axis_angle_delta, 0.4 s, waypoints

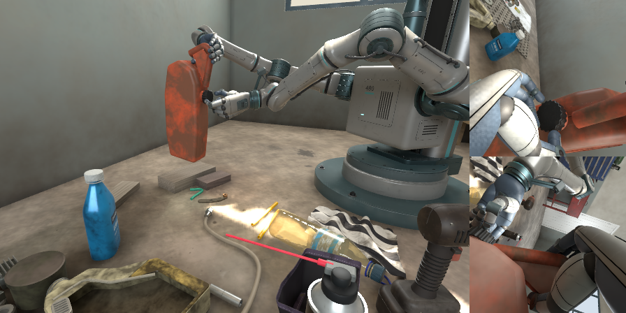R 661 -205 458, 63 66 -40, -70 71 6, 57, tips 16 12 123, 21 86 123, 4 82 123, -12 81 119, -27 83 106. L 646 -194 341, 67 -74 9, -72 -61 33, 27, tips 15 -16 108, 16 -80 107, 6 -36 87, -9 -32 78, -18 -32 71. Camera 841 661 426, -30 -90 -32, -95 31 2

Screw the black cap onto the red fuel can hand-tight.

right position: 0.0 0.0 0.1; rotation: -0.68 -0.74 0.01 0.5; gripper: 4.2; thumb: -0.3 4.0 -1.2; index: -0.1 -1.7 0.0; middle: 0.1 -1.2 -0.2; ring: 0.0 0.1 0.0; little: 0.0 0.0 0.0
left position: 0.4 -0.1 0.0; rotation: 0.27 -0.96 -0.02 0.1; gripper: 1.8; thumb: 0.2 -0.6 -0.3; index: 0.2 0.7 -0.2; middle: 0.1 0.0 0.0; ring: 0.0 0.0 -0.1; little: 0.0 0.0 0.0
